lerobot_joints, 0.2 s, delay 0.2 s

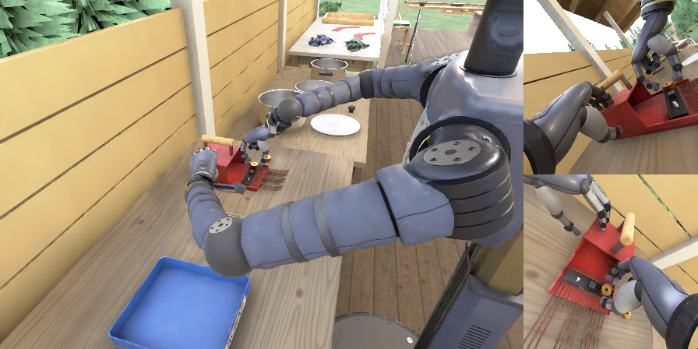R joints 60 48 -77 108 35 -67 63, 562 -183 49, 2 0 -100, 100 5 2, 34, tips 15 22 124, 24 71 126, 6 71 125, -10 41 66, -22 40 58. L joints 64 21 -91 64 22 19 46, 650 -67 67, 35 -63 -69, -32 61 -72, 48, tips 15 -15 124, 21 -78 126, 4 -78 125, -12 -79 122, -28 -81 109. Torso joints 737. Base. Camera 157 630 628, 35 -74 -57, -91 -42 0
{"right_j1.pos": 60.5, "right_j2.pos": 47.9, "right_j3.pos": -77.1, "right_j4.pos": 107.6, "right_j5.pos": 35.2, "right_j6.pos": -66.6, "right_j7.pos": 63.0, "right_grip.pos": 35, "right_thumb_x.pos": 15.3, "right_thumb_y.pos": 22.3, "right_thumb_z.pos": 124.2, "right_index_x.pos": 24.1, "right_index_y.pos": 71.0, "right_index_z.pos": 125.5, "right_middle_x.pos": 5.8, "right_middle_y.pos": 70.9, "right_middle_z.pos": 125.1, "right_ring_x.pos": -9.6, "right_ring_y.pos": 40.6, "right_ring_z.pos": 65.7, "right_little_x.pos": -21.9, "right_little_y.pos": 39.8, "right_little_z.pos": 58.0, "left_j1.pos": 63.6, "left_j2.pos": 21.1, "left_j3.pos": -91.1, "left_j4.pos": 64.5, "left_j5.pos": 21.5, "left_j6.pos": 19.3, "left_j7.pos": 46.0, "left_grip.pos": 50, "left_thumb_x.pos": 15.1, "left_thumb_y.pos": -15.1, "left_thumb_z.pos": 124.3, "left_index_x.pos": 20.7, "left_index_y.pos": -78.3, "left_index_z.pos": 125.6, "left_middle_x.pos": 4.1, "left_middle_y.pos": -78.5, "left_middle_z.pos": 125.3, "left_ring_x.pos": -12.4, "left_ring_y.pos": -78.6, "left_ring_z.pos": 121.7, "left_little_x.pos": -27.5, "left_little_y.pos": -81.0, "left_little_z.pos": 109.3, "t1.pos": 736.7, "forward.pos": 0.0, "left.pos": 0.0, "turn_left.pos": 0.0}

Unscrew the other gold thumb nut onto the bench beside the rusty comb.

{"right_j1.pos": 58.0, "right_j2.pos": 32.2, "right_j3.pos": -72.4, "right_j4.pos": 99.6, "right_j5.pos": 26.2, "right_j6.pos": -102.9, "right_j7.pos": 100.6, "right_grip.pos": 35, "right_thumb_x.pos": 15.5, "right_thumb_y.pos": 22.3, "right_thumb_z.pos": 124.2, "right_index_x.pos": 24.0, "right_index_y.pos": 70.4, "right_index_z.pos": 125.5, "right_middle_x.pos": 5.8, "right_middle_y.pos": 70.6, "right_middle_z.pos": 125.4, "right_ring_x.pos": -9.6, "right_ring_y.pos": 40.6, "right_ring_z.pos": 65.9, "right_little_x.pos": -21.2, "right_little_y.pos": 38.8, "right_little_z.pos": 59.5, "left_j1.pos": 64.0, "left_j2.pos": 20.3, "left_j3.pos": -93.1, "left_j4.pos": 63.0, "left_j5.pos": 21.4, "left_j6.pos": 19.0, "left_j7.pos": 47.3, "left_grip.pos": 34, "left_thumb_x.pos": 15.2, "left_thumb_y.pos": -14.6, "left_thumb_z.pos": 124.5, "left_index_x.pos": 20.1, "left_index_y.pos": -77.2, "left_index_z.pos": 125.6, "left_middle_x.pos": 5.1, "left_middle_y.pos": -58.5, "left_middle_z.pos": 120.5, "left_ring_x.pos": -12.5, "left_ring_y.pos": -79.3, "left_ring_z.pos": 121.6, "left_little_x.pos": -27.6, "left_little_y.pos": -81.2, "left_little_z.pos": 109.3, "t1.pos": 736.1, "forward.pos": -0.2, "left.pos": 0.0, "turn_left.pos": 0.0}
